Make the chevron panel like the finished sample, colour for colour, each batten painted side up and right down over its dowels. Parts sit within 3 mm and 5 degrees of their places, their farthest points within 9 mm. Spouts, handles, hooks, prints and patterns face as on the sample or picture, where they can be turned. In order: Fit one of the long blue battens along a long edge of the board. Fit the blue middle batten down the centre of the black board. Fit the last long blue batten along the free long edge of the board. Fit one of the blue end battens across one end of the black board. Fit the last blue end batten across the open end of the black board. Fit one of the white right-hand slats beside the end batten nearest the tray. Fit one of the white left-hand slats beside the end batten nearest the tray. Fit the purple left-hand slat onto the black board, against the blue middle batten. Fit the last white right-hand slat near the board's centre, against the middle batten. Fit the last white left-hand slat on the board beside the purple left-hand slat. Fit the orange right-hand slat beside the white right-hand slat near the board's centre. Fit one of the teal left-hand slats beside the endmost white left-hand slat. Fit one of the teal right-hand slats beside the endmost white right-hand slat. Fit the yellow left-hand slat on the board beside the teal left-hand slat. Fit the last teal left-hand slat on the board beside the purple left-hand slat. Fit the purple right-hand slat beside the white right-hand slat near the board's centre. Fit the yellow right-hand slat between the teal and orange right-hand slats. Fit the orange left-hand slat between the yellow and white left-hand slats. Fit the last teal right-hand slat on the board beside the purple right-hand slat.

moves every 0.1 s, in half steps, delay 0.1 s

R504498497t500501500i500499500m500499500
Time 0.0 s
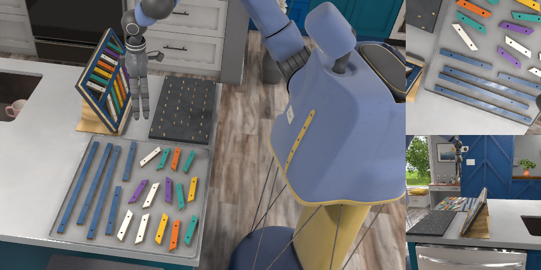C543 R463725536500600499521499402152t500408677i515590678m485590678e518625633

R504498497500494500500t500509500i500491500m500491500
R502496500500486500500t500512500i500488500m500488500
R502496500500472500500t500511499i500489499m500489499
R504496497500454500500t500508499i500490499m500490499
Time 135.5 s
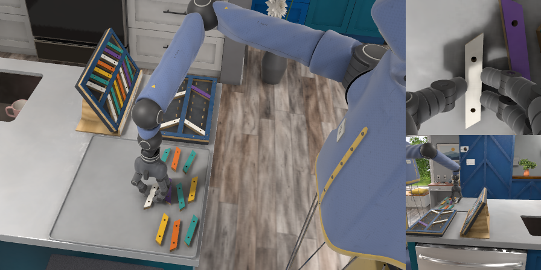C543 R475800498500600500596500473014t500481676i515517678m485519678e515675590

R513452534500492500500e524464535
R521456562500486500500
R527468584500480500500
R532482597500478500500
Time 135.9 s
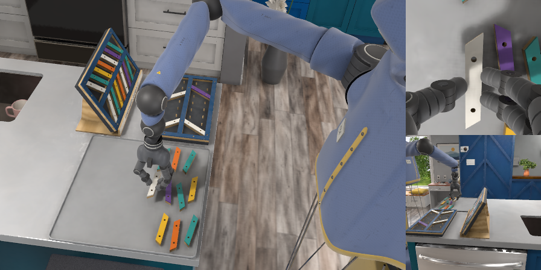C543 R477791507499600500598500479014t500481676i515517678m485519678e521668597

R531492600502478499500e566490575
R531496600501476497500e568490572
R533496599501476497500e572494570
R532496601502476499500e576498569
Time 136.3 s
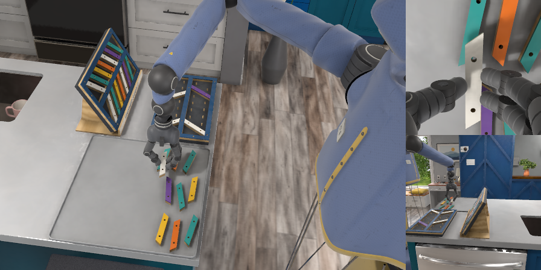C543 R484789529500600499600500497014t500481676i515517678m485519678e536665615

R532496601500476500500e582502568
R534498600500478500500e586502566
R534498600502478499500e580502556
R531496600502476499500e583502554
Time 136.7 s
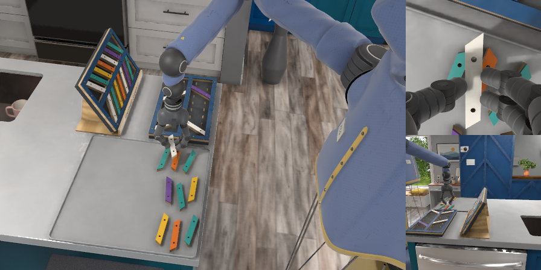C543 R491789552500600499599500515014t500481676i515517678m485519678e555664630

R531498600500476500500e586506550
R531496600500478500500e586506546
R531496600502478499500e580508540
R532498601503476501500e583510538
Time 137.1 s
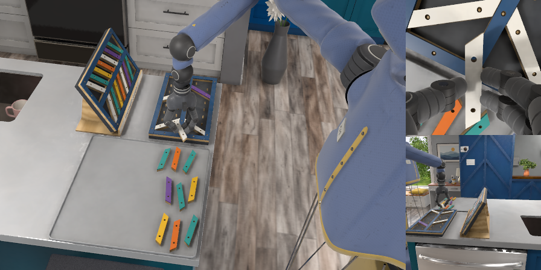C543 R498789575500600499594500533014t500481676i515517678m485519678e574664641

R532496601503476501500e584510535
R534496600502476499500e579512529
R534498600500476500500e576512524
R531498600500478500500
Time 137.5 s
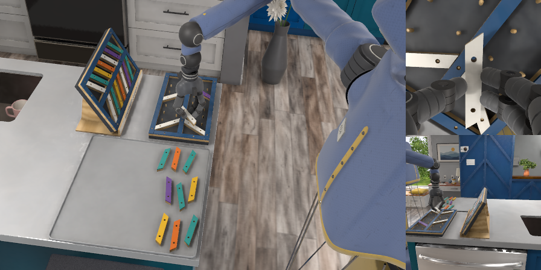C543 R505789599500600500587500550014t500481676i515517678m485519678e592666649

R531496600502478499500
R530498593503478501500
R527500584501480502500
R523504570502484499500
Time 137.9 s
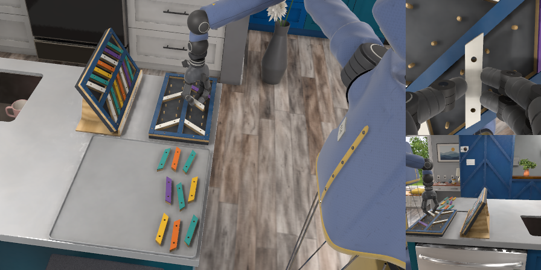C543 R512789621500600499577500564014t500481676i515517678m485519678e609670653

R517506555502488499500
R511506531503492501500
R508508514503496501500
hold
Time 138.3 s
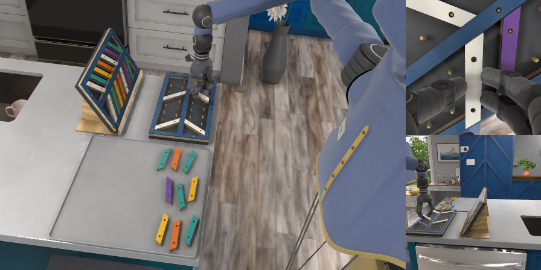C543 R515791634500600500570500572014t500481676i515517678m485519678e616672655

R502498499
hold
hold
R502502499
R502506499501498502500
